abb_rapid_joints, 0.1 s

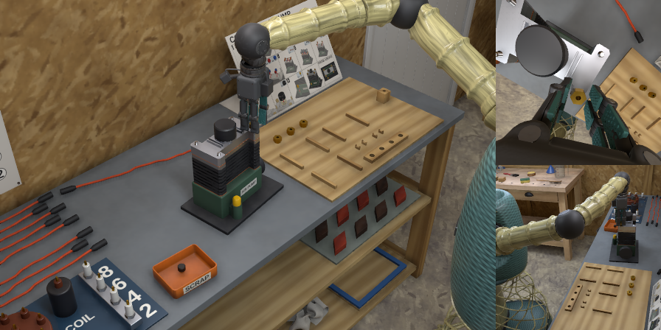R joints 115 28 80 92 -68 -92 -119, 758 -23 241, 0 -1 -100, 2 -100 1, 34. Torso joints 503. Camera 92 1217 1197, 38 -69 -62, -88 -48 -1
MoveAbsJ [114.7,27.5,80.3,91.6,-68.3,-92.1,-118.9], vmax, fine, tool0;
g_MoveTo 33.7;
Set_torso [503.5];

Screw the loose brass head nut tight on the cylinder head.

MoveAbsJ [114.1,27.6,81.1,91.6,-68.8,-92.6,-127.6], vmax, fine, tool0;
g_MoveTo 0.0;
